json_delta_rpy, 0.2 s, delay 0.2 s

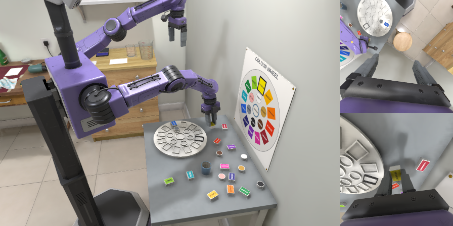R 637 -234 64, -2 -22 -98, 99 -12 0, 27. L 587 22 468, 0 0 -100, 0 100 0, 94. Base. Camera -88 -954 864, 43 69 -59, 84 -55 -3

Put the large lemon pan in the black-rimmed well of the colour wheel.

{"right": {"position": {"x": -6.7, "y": -2.3, "z": 2.3}, "rotation": {"roll": -0.1, "pitch": 0.2, "yaw": -8.1}, "grip": 0.26}}
